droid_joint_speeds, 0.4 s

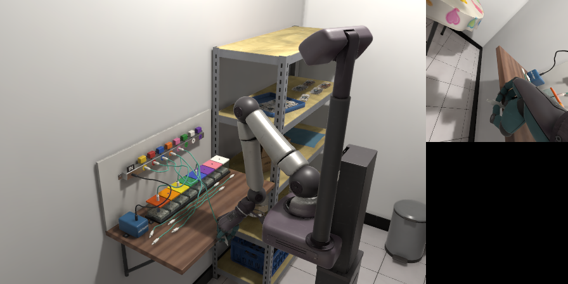R joints 13 56 1 136 -55 -50 -32, 349 69 835, 22 2 -97, 41 90 11, 0, tips 18 35 106, 19 56 108, 7 44 65, -10 41 58, -21 40 52. Torso joints 760. Base. Camera -328 1153 1854, 51 -76 -41, -83 -56 0

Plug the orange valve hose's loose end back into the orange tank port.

[0.08, -0.25, 0.00, 0.09, -0.14, -0.13, -0.03, 1.00, 0.000, 0.000, 0.000, 0.001, -0.003, -0.001, 0.000, 0.003, -0.004, 0.000, 0.000, 0.000, -0.001, 0.002, -0.003, 0.000, 0.000, 0.000, 0.000]
